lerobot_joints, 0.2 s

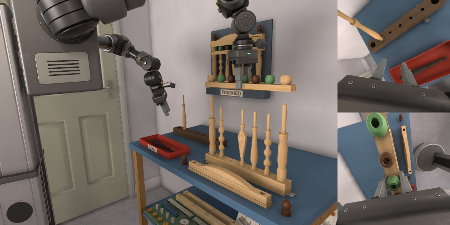R joints 110 9 -119 70 -73 27 49, 622 -143 350, 0 0 -100, -98 -20 0, 30. L joints 93 51 -122 108 -52 -28 -72, 542 381 176, 38 8 -92, -51 -81 -28, 40. Torso joints 815. Base. Camera 49 -801 433, 38 90 -20, 91 -40 -5
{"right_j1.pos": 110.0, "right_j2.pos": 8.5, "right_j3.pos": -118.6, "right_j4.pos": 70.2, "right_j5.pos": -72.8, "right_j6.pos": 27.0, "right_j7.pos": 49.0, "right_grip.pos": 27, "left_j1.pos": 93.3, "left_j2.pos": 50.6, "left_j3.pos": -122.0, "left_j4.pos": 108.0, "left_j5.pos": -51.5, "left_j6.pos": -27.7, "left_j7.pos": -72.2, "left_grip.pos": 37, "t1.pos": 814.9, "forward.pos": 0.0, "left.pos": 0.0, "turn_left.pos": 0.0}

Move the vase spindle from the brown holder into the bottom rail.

{"right_j1.pos": 110.1, "right_j2.pos": 8.5, "right_j3.pos": -118.5, "right_j4.pos": 70.2, "right_j5.pos": -72.8, "right_j6.pos": 27.0, "right_j7.pos": 49.0, "right_grip.pos": 0, "left_j1.pos": 93.0, "left_j2.pos": 57.0, "left_j3.pos": -120.1, "left_j4.pos": 109.2, "left_j5.pos": -45.0, "left_j6.pos": -30.0, "left_j7.pos": -73.1, "left_grip.pos": 37, "t1.pos": 815.0, "forward.pos": 0.0, "left.pos": 0.0, "turn_left.pos": 0.0}
